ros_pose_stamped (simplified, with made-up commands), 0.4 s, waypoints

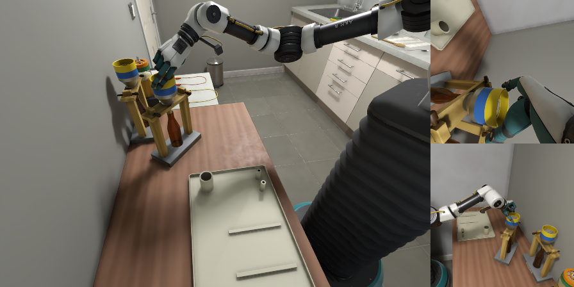R 559 -610 330, 48 -45 -75, 69 72 2, 96, tips 15 -12 123, 24 106 124, 7 107 125, -10 40 66, -21 39 60. Base. Camera 740 25 619, -37 -63 -69, -85 53 -3
pose: {position: {x: 0.5587, y: -0.6101, z: 0.3298}, orientation: {x: 0.351, y: 0.868, z: -0.124, w: 0.329}}
gripper: {position: 0.0960}
thumb: {thumb_x: 0.0150, thumb_y: -0.0124, thumb_z: 0.1226}
index: {index_x: 0.0240, index_y: 0.1058, index_z: 0.1243}
middle: {middle_x: 0.0066, middle_y: 0.1065, middle_z: 0.1255}
ring: {ring_x: -0.0098, ring_y: 0.0397, ring_z: 0.0656}
little: {little_x: -0.0215, little_y: 0.0391, little_z: 0.0596}
base: {forward: 0.0000, left: 0.0000, turn_left: 0.000}

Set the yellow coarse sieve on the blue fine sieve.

pose: {position: {x: 0.5324, y: -0.5865, z: 0.3797}, orientation: {x: 0.351, y: 0.868, z: -0.124, w: 0.330}}
thumb: {thumb_x: 0.0154, thumb_y: -0.0130, thumb_z: 0.1233}
index: {index_x: 0.0240, index_y: 0.1060, index_z: 0.1244}
middle: {middle_x: 0.0065, middle_y: 0.1066, middle_z: 0.1253}
ring: {ring_x: -0.0099, ring_y: 0.0398, ring_z: 0.0654}
little: {little_x: -0.0211, little_y: 0.0392, little_z: 0.0588}
base: {forward: -0.0002, left: -0.0001, turn_left: 0.000}
